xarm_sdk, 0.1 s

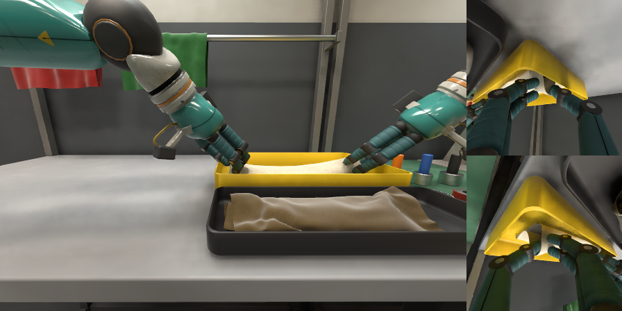R 510 -245 50, 48 47 -74, -70 71 0, 8, tips 0 -13 145, 12 12 146, -12 13 146. L 511 5 51, 47 -48 -74, 71 70 0, 16, tips 0 17 146, 12 -16 147, -12 -16 147. Base. Head 0 13. Camera 193 0 135, 98 0 -22, 0 -100 0
right.set_servo_cartesian([510.2, -245.4, 49.9, 179.9, 42.2, -135.3])
right.set_gripper_position(54)
right.move_thumb(0.0, -12.7, 144.6)
right.move_index(11.5, 12.2, 145.8)
right.move_middle(-11.5, 12.7, 145.9)
left.set_servo_cartesian([510.6, 4.8, 51.2, 179.8, 42.4, 134.2])
left.set_gripper_position(108)
left.move_thumb(0.0, 17.0, 145.5)
left.move_index(11.5, -15.8, 146.6)
left.move_middle(-11.5, -16.4, 146.7)
base.move(0.0, 0.0, 0.0)
head.move(0.1, 12.5)

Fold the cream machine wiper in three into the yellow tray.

right.set_servo_cartesian([510.1, -257.5, 64.8, 179.9, 41.4, -134.8])
right.set_gripper_position(59)
right.move_thumb(0.0, -13.7, 145.6)
right.move_index(11.5, 12.7, 146.5)
right.move_middle(-11.5, 13.0, 146.1)
left.set_servo_cartesian([510.4, 17.8, 66.1, 179.8, 41.7, 133.8])
left.set_gripper_position(109)
left.move_thumb(0.0, 16.9, 145.6)
left.move_index(11.5, -15.7, 146.7)
left.move_middle(-11.5, -16.8, 146.5)
base.move(0.1, 0.0, 0.0)
head.move(0.1, 12.7)
